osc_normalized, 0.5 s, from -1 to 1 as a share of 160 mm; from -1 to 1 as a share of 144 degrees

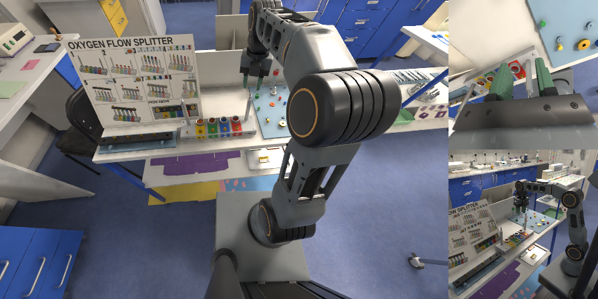R 496 58 152, 0 1 -100, -21 -98 -1, 38. Base. Camera 8 166 495, 52 -1 -86, -1 -100 0

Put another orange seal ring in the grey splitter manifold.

[0.202, -0.521, -0.397, 0.000, 0.000, 0.085, 0.20, 0.000, 0.000, 0.000]
